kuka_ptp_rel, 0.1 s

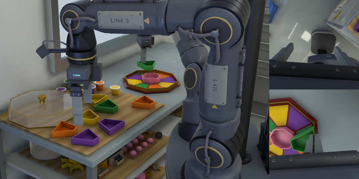R joints 58 39 -14 50 1 73 -82, 289 -736 70, 0 1 -100, 26 -97 -1, 2. L joints -23 6 -6 96 -19 84 20, 386 198 265, 0 0 -100, 0 -100 0, 110. Torso joints 508. Base. Camera 202 1103 705, 6 -92 -39, -100 -7 2

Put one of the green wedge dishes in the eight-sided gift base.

R: GRIP(0.0)
